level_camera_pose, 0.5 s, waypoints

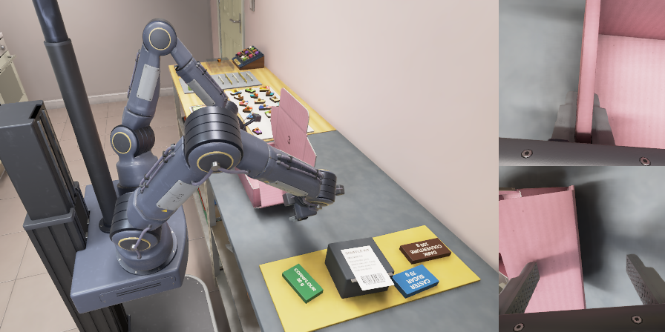R 118 631 738, -20 74 65, 22 68 -70, 90. L 15 685 1049, 41 90 13, 30 0 -96, 9. Base. Camera 708, 0 56 83, 100 0 0
R529658434480574565522568430090 L504671512541590513530500404009 B500500500

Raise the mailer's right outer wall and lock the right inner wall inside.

R523655454480562576524578442085 L504675513543589513529500404007
